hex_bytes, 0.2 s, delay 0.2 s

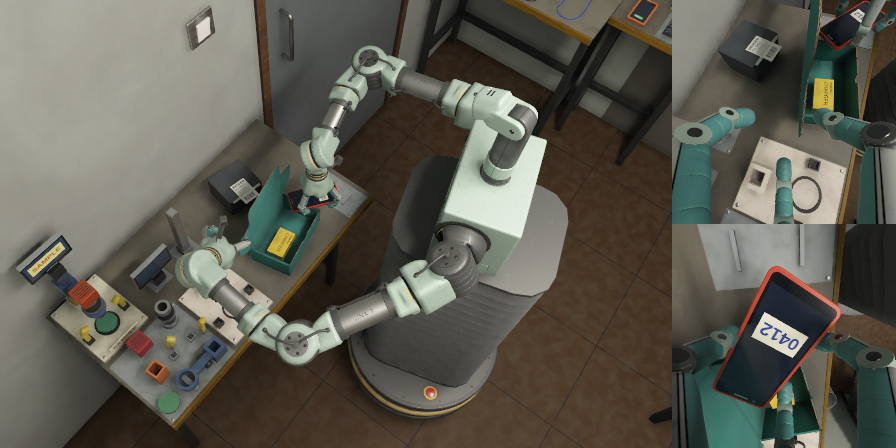R 15 1540 919, 1 100 0, 32 0 -95, 74, tips 0 -56 146, 35 21 146, -32 20 146. L -210 1452 733, 17 74 65, 95 -29 9, 67, tips 0 42 147, 36 -21 147, -36 -21 147. Base. Camera 1647, 4 88 48, 100 -5 0

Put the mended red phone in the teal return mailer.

71286280C80E7FE62C9608008008008008008007F27FC80080080080080080080085E800800800800800800800800800800800800
